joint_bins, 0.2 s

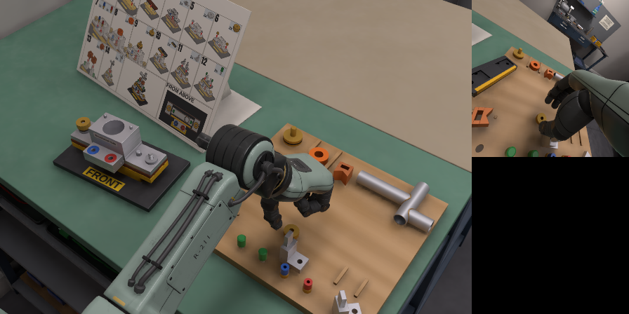R joints 14 3 106 -11 -74 18, 579 -143 82, 0 1 -100, 85 -53 -1, 40, tips 19 27 149, 30 86 150, 8 86 150, -13 48 80. Torso joints 807. Base. Camera 15 -265 819, 64 25 -73, 36 -93 -1

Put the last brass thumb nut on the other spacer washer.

131 127 120 129 138 128 89 128 128 128 128 128 128 128 128 128 128 128 128 128 128 128 128
